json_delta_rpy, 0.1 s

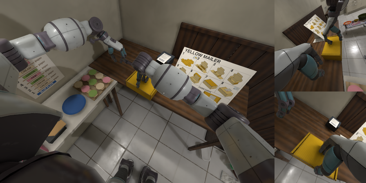R 576 158 897, -23 11 -97, 94 -23 -25, 59, tips 21 18 153, 30 98 154, 6 97 154. L 670 374 962, -8 -3 -100, -32 95 0, 20, tips 21 -38 153, 30 -78 154, 6 -78 155. Base. Camera 112 24 1522, 51 18 -84, 34 -94 0

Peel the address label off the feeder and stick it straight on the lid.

{"right": {"position": {"x": 3.0, "y": -3.9, "z": -0.3}, "grip": 0.51}}
